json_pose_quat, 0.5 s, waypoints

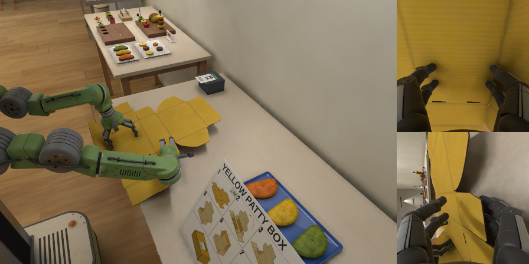R 669 -157 852, 32 80 -50, 0 -53 -85, 60, tips 18 -38 147, 18 38 147, -18 38 146, -18 -38 146. L 515 43 824, 22 -1 -98, -98 -1 -22, 101, tips 18 58 147, 18 -58 146, -18 -58 147, -18 56 147. Base. Camera 428 -913 1618, 33 69 -65, 90 -44 0
{"right": {"position": [0.669, -0.157, 0.852], "rotation": [0.479, -0.862, 0.081, -0.142], "gripper": 0.060, "thumb": [0.018, -0.038, 0.147], "index": [0.018, 0.038, 0.147], "middle": [-0.018, 0.038, 0.146], "ring": [-0.018, -0.038, 0.146]}, "left": {"position": [0.515, 0.043, 0.824], "rotation": [0.073, -0.706, 0.700, -0.081], "gripper": 0.101, "thumb": [0.018, 0.058, 0.147], "index": [0.018, -0.058, 0.146], "middle": [-0.018, -0.058, 0.147], "ring": [-0.018, 0.056, 0.147]}, "base": [0.000, 0.000, 0.000]}

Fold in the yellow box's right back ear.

{"right": {"position": [0.668, -0.154, 0.852], "rotation": [0.481, -0.861, 0.080, -0.142], "thumb": [0.018, -0.037, 0.146], "index": [0.018, 0.039, 0.147]}, "left": {"position": [0.519, 0.043, 0.806], "rotation": [-0.007, -0.711, 0.703, -0.004], "middle": [-0.018, -0.057, 0.147], "ring": [-0.018, 0.060, 0.147]}}
